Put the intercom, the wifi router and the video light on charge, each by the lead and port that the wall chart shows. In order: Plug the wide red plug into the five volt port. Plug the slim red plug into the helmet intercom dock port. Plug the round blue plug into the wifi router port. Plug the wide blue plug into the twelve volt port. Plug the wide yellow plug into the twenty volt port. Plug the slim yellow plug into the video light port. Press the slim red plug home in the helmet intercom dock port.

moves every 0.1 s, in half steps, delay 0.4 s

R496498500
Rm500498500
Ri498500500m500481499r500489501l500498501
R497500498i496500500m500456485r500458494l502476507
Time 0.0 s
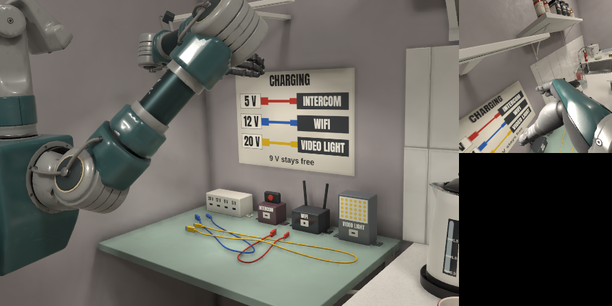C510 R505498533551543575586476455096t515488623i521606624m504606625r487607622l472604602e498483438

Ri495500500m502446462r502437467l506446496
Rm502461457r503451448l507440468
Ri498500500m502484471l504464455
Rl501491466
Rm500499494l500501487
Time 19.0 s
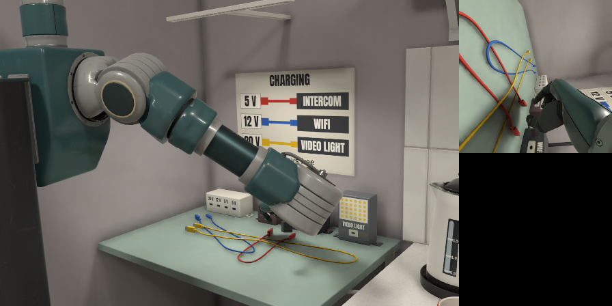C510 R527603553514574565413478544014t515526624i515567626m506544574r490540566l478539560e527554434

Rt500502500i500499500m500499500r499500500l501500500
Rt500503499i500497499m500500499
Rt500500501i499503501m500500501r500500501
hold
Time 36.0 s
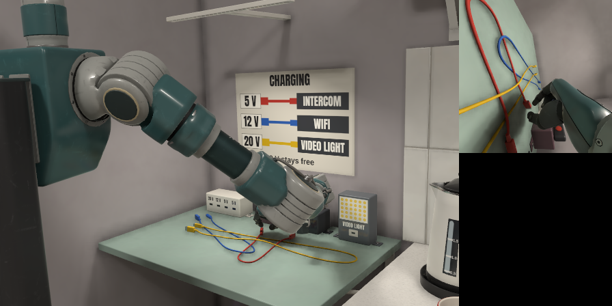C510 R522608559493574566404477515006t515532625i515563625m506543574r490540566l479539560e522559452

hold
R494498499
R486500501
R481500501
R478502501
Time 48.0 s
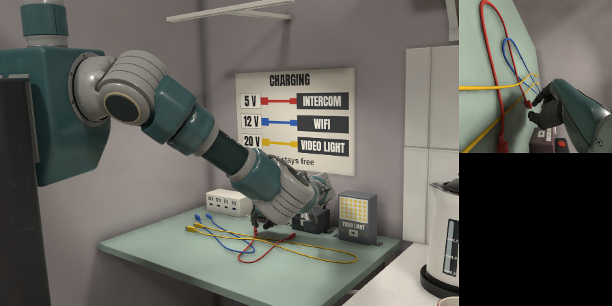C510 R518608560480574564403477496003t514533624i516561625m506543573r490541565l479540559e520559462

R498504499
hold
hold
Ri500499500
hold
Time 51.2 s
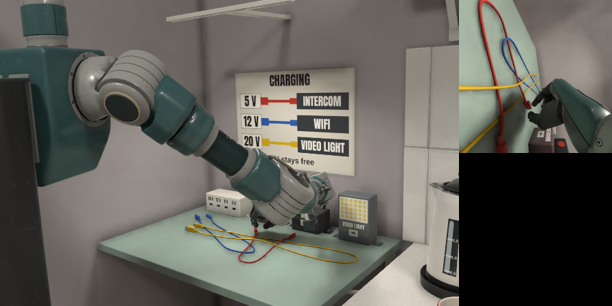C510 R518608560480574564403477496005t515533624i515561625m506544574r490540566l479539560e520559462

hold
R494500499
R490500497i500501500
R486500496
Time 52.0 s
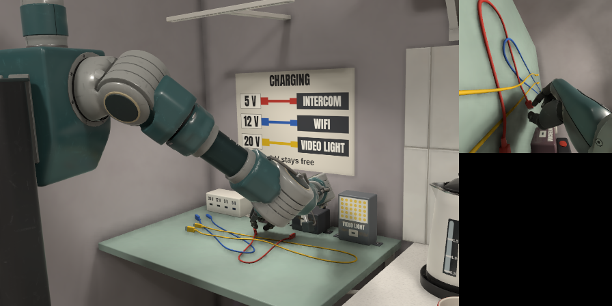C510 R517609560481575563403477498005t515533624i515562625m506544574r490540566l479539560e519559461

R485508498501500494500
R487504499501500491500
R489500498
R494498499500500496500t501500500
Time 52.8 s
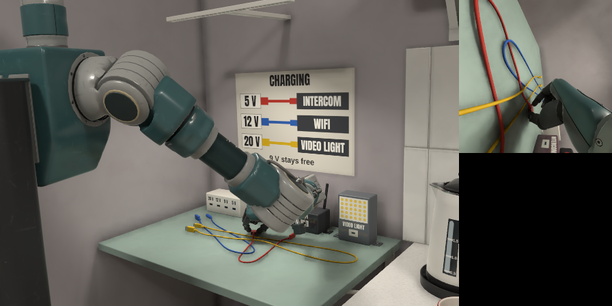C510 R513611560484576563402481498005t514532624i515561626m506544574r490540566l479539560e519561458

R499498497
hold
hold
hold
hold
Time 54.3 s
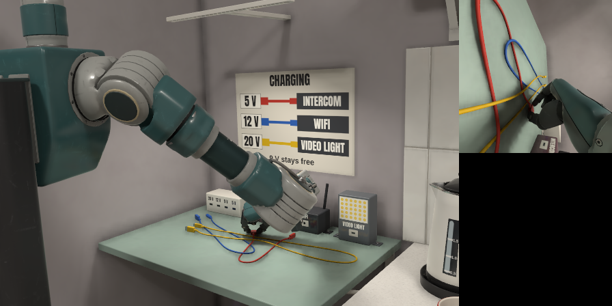C510 R512611559494577564400493498006t515532624i515562626m506544574r490540566l479539560e520560456

hold
hold
Rt500505499i501495499r500500499l500500499
R496500500t500507498i501493498m500500497r500500497l500500497
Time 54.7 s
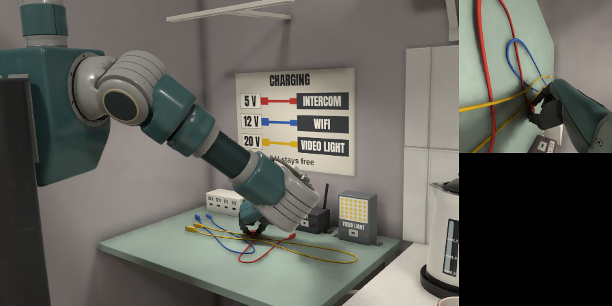C510 R512612560501577564400503498006t515532625i515562626m506544574r490540566l479539560e521560454

R496502500t501505498i501494498l501500497
Rt501506499m500500497r500500497
R498502499498500499500m500500497r500500497l501501498
Rt501507499i501494499m500500497r500500497l500500498
Rt501508498m500500497r500500497l500500498
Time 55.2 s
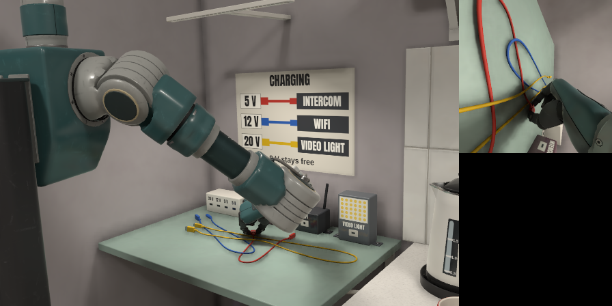C510 R512612560501577564400503498004t515533624i516561625m506544573r490540565l478539559e521560454

Ri501493498m500500497l500500498
Rm500500497r500501498l500501498
Rm500500497
hold
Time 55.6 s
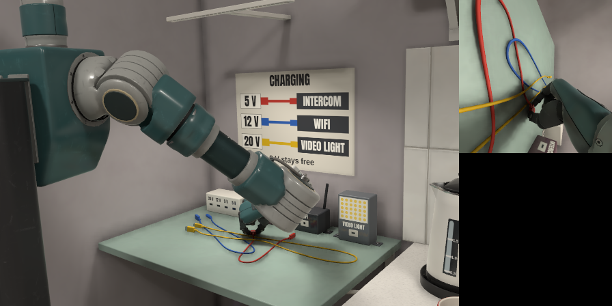C510 R512612560501577564400503498004t515533625i516560625m507544569r490540561l479540555e521560454

R498496499t501510497i502490497r499501499
R498480499t502519493i503481493
R495462504501504498500t503529487i505472487
R480452526500516496500t504530486i506471486m500501499r500501499l500501499
R461458551500532493500r500501498
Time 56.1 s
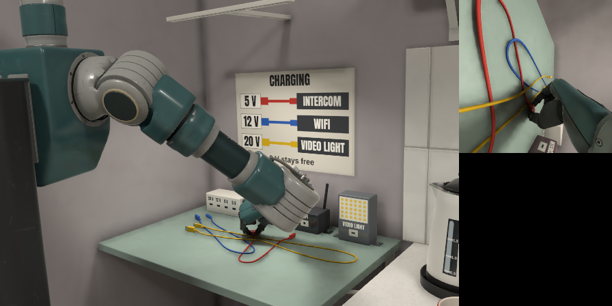C510 R512612560501577564400503498004t515533625i516560625m507544565r490541559l479540553e521560454

R442470579500548493500t504529487i506470486m500501499l500501499
R434480593502558492500m500500499l500500499
R435486592507556495500
R440486583514552496500
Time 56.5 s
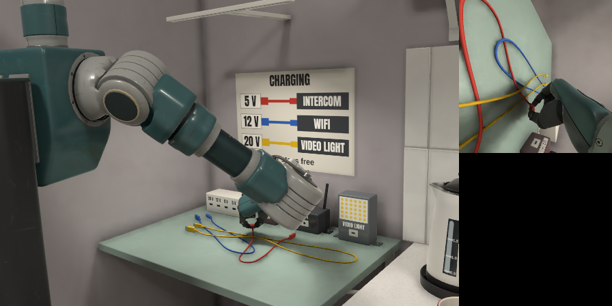C510 R511606561505577564400504502002t515535624i516560625m507544564r490542558l478541553e522558454

R451488568514544499500
R457490558513538501500
R466494545510530499500
R473496535507522500500
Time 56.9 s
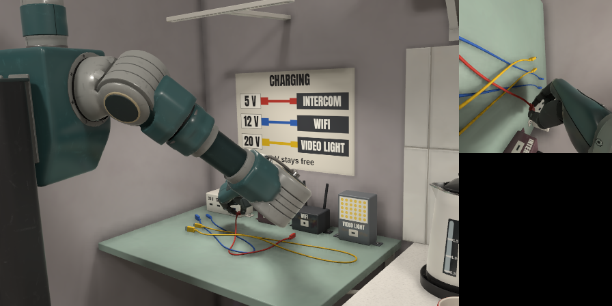C510 R501602579530575558407508537002t515535624i516560625m507545563r490543556l478542551e517561464

R484498519504514498500
hold
hold
hold
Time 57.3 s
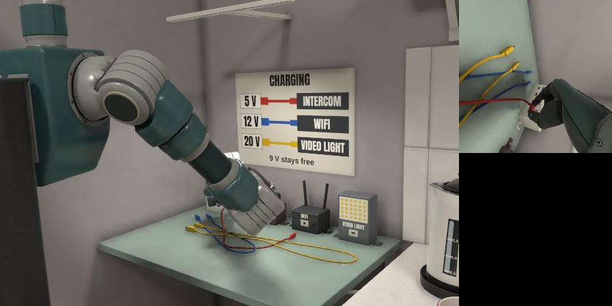C510 R493599591545571555421504561002t515535624i516560625m507545563r490543556l478541551e505567472

hold
hold
R500518507498494503500
R504534514495490504500
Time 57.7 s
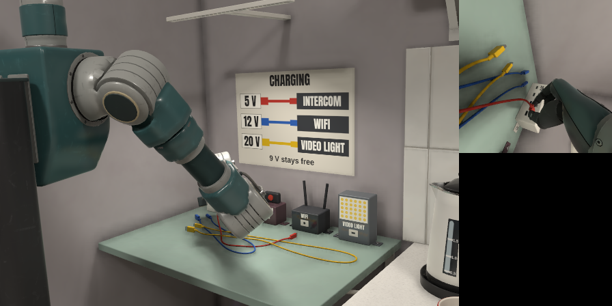C510 R491599594549569553424503565002t515535624i516560625m507545563r490543556l478541551e501569474

R509536517495490504500
R508522514
R503510506
R497502501500498500500
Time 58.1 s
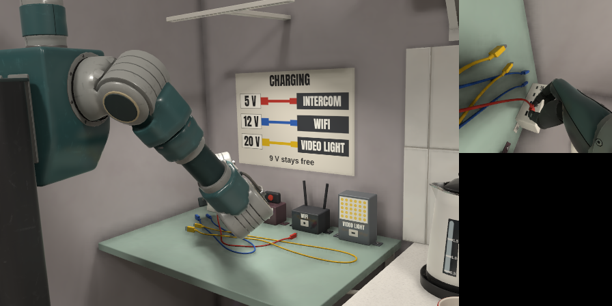C510 R491600594548570553424503564002t515535624i516560625m507545563r490543556l478541551e501569475

hold
R498498499
hold
hold
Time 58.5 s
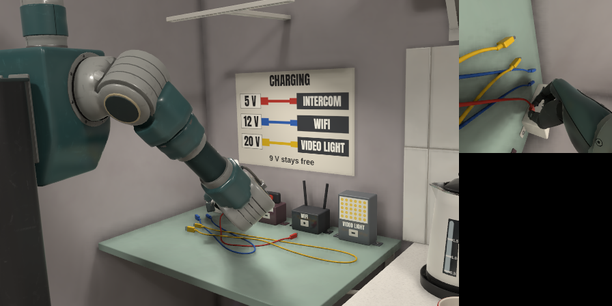C510 R493606597544572554421503561002t515535624i516560625m507545563r490543556l478541551e502567477

R500498500502500501500
R503498502
R505498503503500499500
R502498504
R501498503
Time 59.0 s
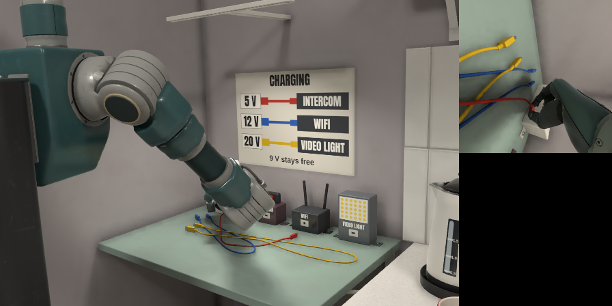C510 R493606597543572554420503560002t515535624i516560625m507545563r490543556l478541551e502566478

R501498503
R501500503
hold
hold
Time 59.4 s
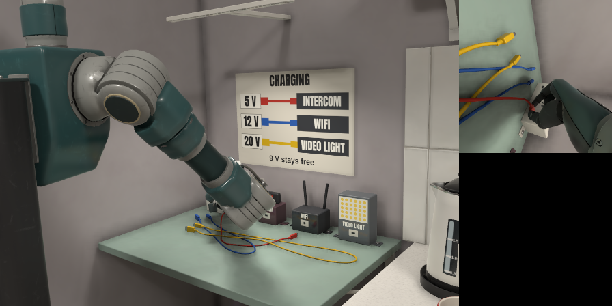C510 R494606598543571555420502560002t515535624i516560625m507545563r490543556l478541551e503566478

hold
R501498503
hold
R502498504
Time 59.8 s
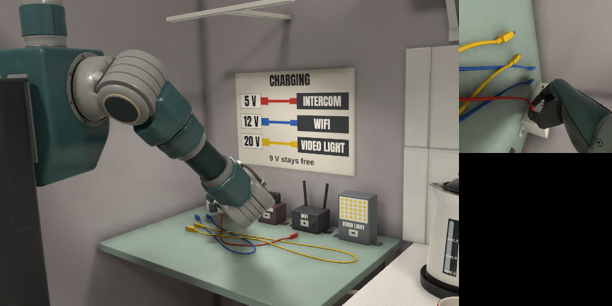C510 R495606598543571555420502560002t516535624i516559625m507545563r490543556l478541551e503566478

hold
R502498504
R504500505
hold
hold
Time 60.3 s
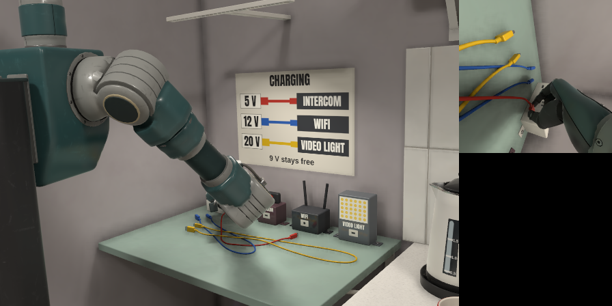C510 R495606599543571555420502560002t516535624i516559625m507545563r490543556l478541551e503566479

hold
R502498504499500497500
R502498504498500496500
R502498504496502495500
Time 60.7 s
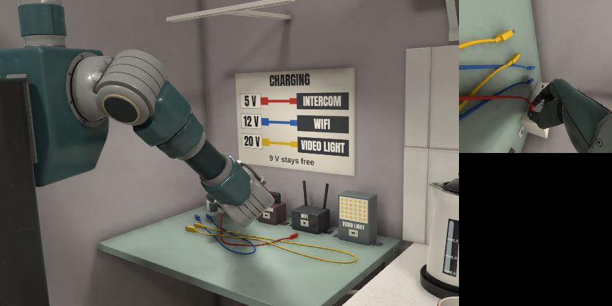C510 R495606599543572555420502560002t517535624i516559625m507545563r490543556l478541551e503565479

R502500504496502495500
hold
R507500504499500497500
R509500505
R509498508t501529487i506470485
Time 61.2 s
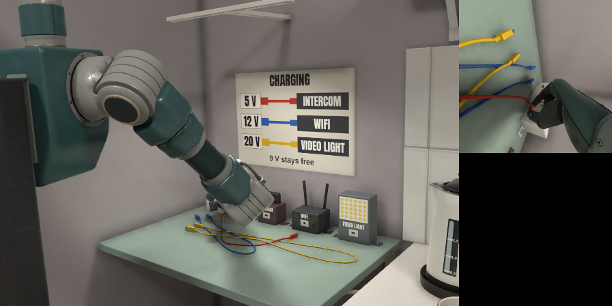C510 R495606599544572554420504560002t517535624i516559625m507545563r490543556l478541551e502565480

hold
hold
R509502505
hold
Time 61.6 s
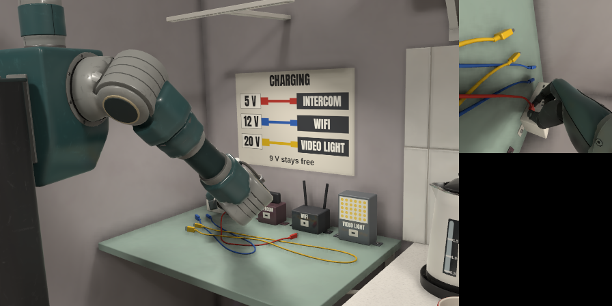C510 R495606599545572553420506560002t517535624i516559625m507545563r490543556l478541551e502565481

hold
R509500505501498498500
R509500505501496498500
R510500503501494498500
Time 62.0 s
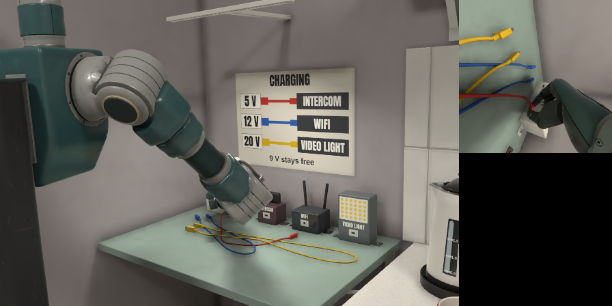C510 R495606600545572553420506560002t517535624i516559625m507545563r490543556l478541551e502564481

hold
R512500507501496498500t500529487
R515498511
R518498513501500498500
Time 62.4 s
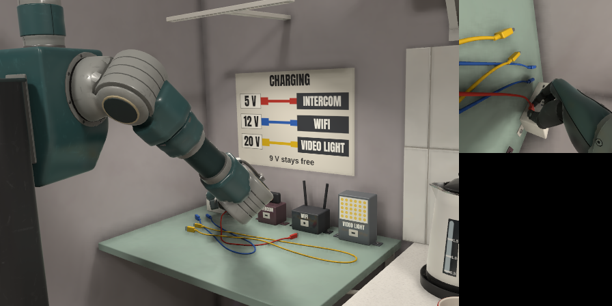C510 R495606599544572554419506559002t517535624i516559625m507545563r490543556l478541551e503564481

R517500515
hold
Rt498528487
Rt501529487
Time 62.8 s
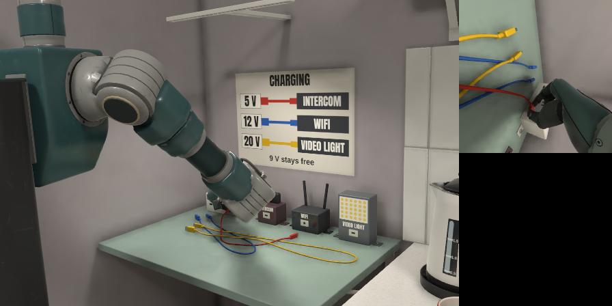C510 R496606600543572555418506556002t517535624i516559625m507545563r490543556l478541551e504563481

hold
hold
R507500504
R501500498
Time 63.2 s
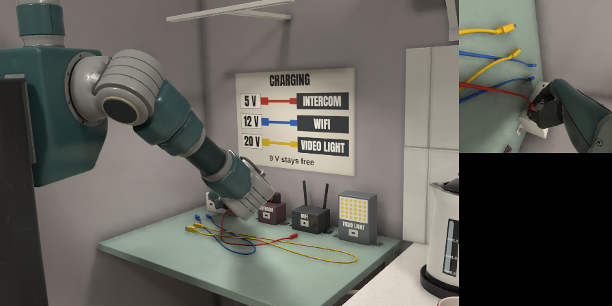C510 R497606600543572555418506556002t518536624i516560625m507545563r490543556l478541551e504562482

R499502495
R493502491
hold
hold
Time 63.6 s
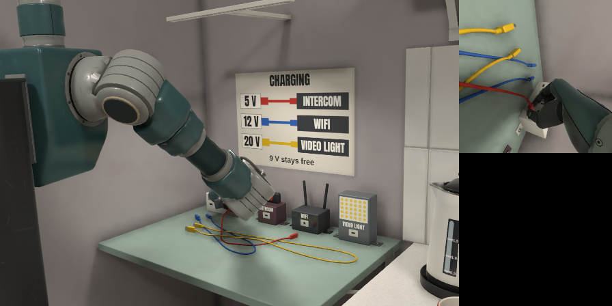C510 R497606600543572555418506556002t519536624i516560625m507545563r490543556l478541551e504562482

hold
Rt500515495i503484494
Rt501500500i500499500
Rt500499500i500501500
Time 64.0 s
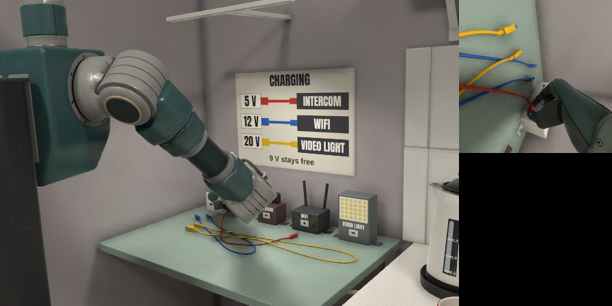C510 R496606600543572555418506557002t518536624i516560625m507545563r490543556l478541551e504563481

Rt500499500i500501500
Rt500498499i500501499
Rt500497500i500501500
R497498498t499493500i499505499m500498503r500499502l500499501
Ri500505500m500498505r500498506l501498505
Rt498496501i500503500m500499507l500499504
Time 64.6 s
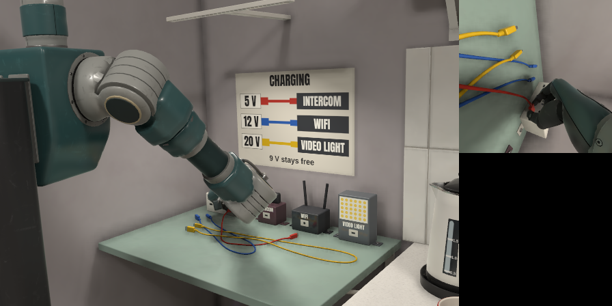C510 R496606600543572555418506557005t518534624i515563626m507545563r490543556l478541551e504564480

Rt498499500l501500502
Ri500499500r500500502l501500502
Rm499500502r500500502
Rm499500502r500500502l500500502
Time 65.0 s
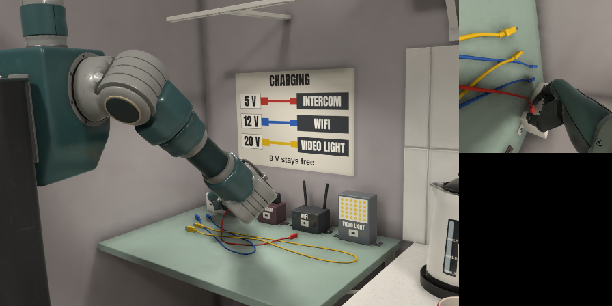C510 R496606599543572555418506557012t517528624i515567625m507543566r490541559l478540553e504564480

Rm500500502r500500502l500500502
R493488496m500500502r500500502
R490472489
R482460480m500501502l500500501
R474456469m500501501
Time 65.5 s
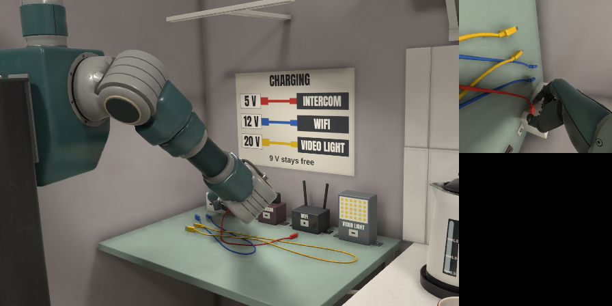C510 R496606599543572555418506557013t515527624i515568626m506543572r490541564l478540557e504564480

R469460466
R473466470
R481478482
R489490491
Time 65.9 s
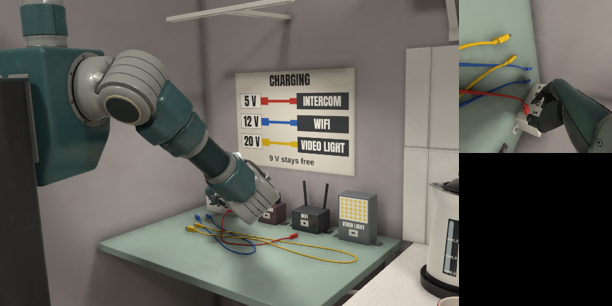C510 R494601597543571555418506557014t515527624i515568626m506543574r490541566l478540559e505564479

hold
hold
Rt500499500
Rt500495501i499505501
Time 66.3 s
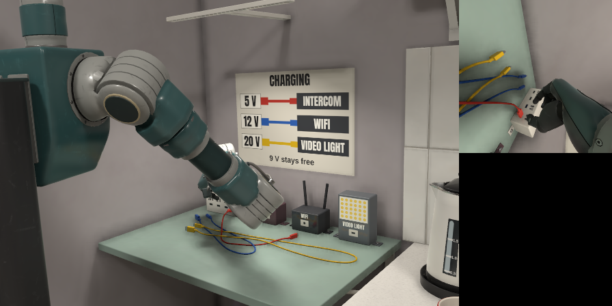C510 R489595592543571555418506557014t515527624i515568626m506543574r490541566l478540559e507565475

Rt500484502i499518502
Rt500473501i500530500
Rt500469498i500530497
Rt500477497i501519496
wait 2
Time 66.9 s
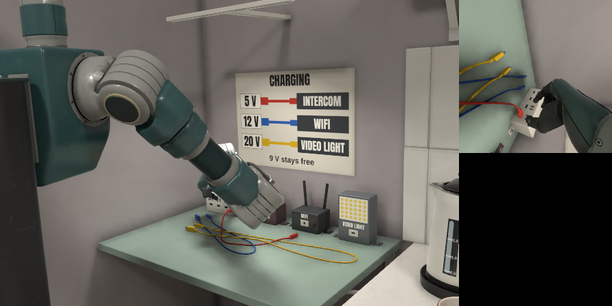C510 R489595592543572555418506557024t515520625i514575627m506544574r490541566l478540559e507565475

hold
R519504479499504502500t500502501i500497501
R543508458499508506500t500508501i500492502
R570514437497512510500t500512501i500489501e534504434
